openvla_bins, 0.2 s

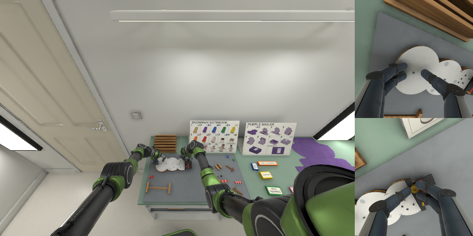R 70 346 1008, 2 75 67, 93 23 -29, 8, tips 0 -14 145, 12 12 146, -12 11 146. L -141 355 1001, 20 68 70, 95 -31 3, 27, tips 0 23 145, 12 -21 147, -12 -22 147. Base. Camera 1849, 0 -73 -68

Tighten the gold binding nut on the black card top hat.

129 128 128 128 181 175 0 128 128 128 128 129 129 128 130 129 128 128 128 128 128 128 62 128 128 128 128 128 128 128 127 127 128 128 128
